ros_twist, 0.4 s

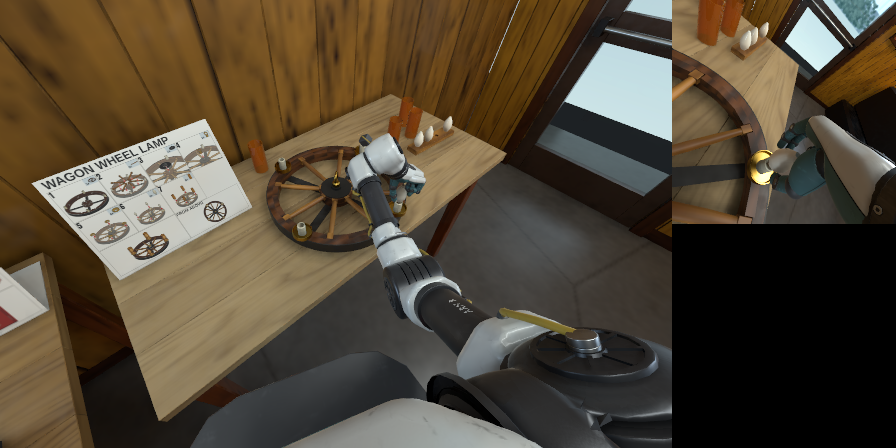R 548 -410 914, -3 -1 -100, 21 -98 0, 37, tips 14 20 124, 23 72 125, 6 72 125, -10 42 58, -22 41 52. Base. Camera 68 -29 1503, 58 -21 -78, -34 -94 0

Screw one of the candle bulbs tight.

twist: {linear: {x: 0.001, y: 0.001, z: 0.000}, angular: {x: 0.07, y: 0.03, z: 2.05}}
gripper: {position: 0.038}
thumb: {thumb_x: 0.000, thumb_y: 0.000, thumb_z: 0.000}
index: {index_x: 0.000, index_y: 0.000, index_z: 0.000}
middle: {middle_x: 0.000, middle_y: 0.000, middle_z: 0.000}
ring: {ring_x: 0.000, ring_y: -0.003, ring_z: 0.009}
little: {little_x: 0.002, little_y: -0.002, little_z: 0.006}
cmd_vel: {linear: {x: 0.000, y: 0.000}, angular: {z: 0.000}}
